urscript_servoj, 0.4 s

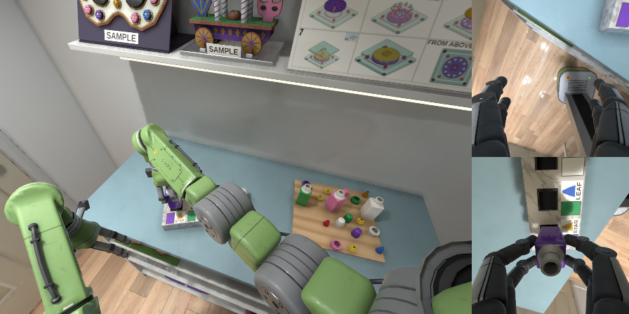R joints -34 51 25 22 138 121 -5, 586 144 141, 0 -1 -100, -100 5 0, 38, tips 18 -26 146, 18 28 146, -18 27 146, -18 -27 146. L joints 23 -39 95 61 72 -162 139, 396 335 165, 0 0 -100, 0 -100 0, 126, tips 18 74 147, 18 -74 147, -18 -74 147, -18 74 147. Torso joints 787. Base. Head -10 45. Camera 114 -11 766, 70 -12 -71, -17 -99 0
servoj([-0.5968, 0.8842, 0.4356, 0.3841, 2.4085, 2.1147, -0.0838]) # right
rq_move(179) # right
set_thumb([0.018, -0.026, 0.146]) # right
set_index([0.018, 0.028, 0.146]) # right
set_middle([-0.018, 0.027, 0.146]) # right
set_ring([-0.018, -0.027, 0.146]) # right
servoj([0.4071, -0.6833, 1.6635, 1.0727, 1.2578, -2.8220, 2.4216]) # left
rq_move(0) # left
set_thumb([0.018, 0.074, 0.147]) # left
set_index([0.018, -0.074, 0.147]) # left
set_middle([-0.018, -0.074, 0.147]) # left
set_ring([-0.018, 0.074, 0.147]) # left
set_torso([0.787])
set_base([0.000, 0.000, 0.0000])
set_head([-0.1734, 0.7844])

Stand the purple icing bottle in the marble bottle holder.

servoj([-0.5997, 0.8918, 0.4126, 0.3911, 2.4286, 2.0893, -0.0736]) # right
rq_move(209) # right
set_thumb([0.018, -0.015, 0.142]) # right
set_index([0.018, 0.012, 0.142]) # right
set_middle([-0.018, 0.011, 0.141]) # right
set_ring([-0.018, -0.012, 0.142]) # right
servoj([0.4080, -0.6830, 1.6637, 1.0713, 1.2588, -2.8221, 2.4212]) # left
set_base([0.000, 0.000, 0.0001])
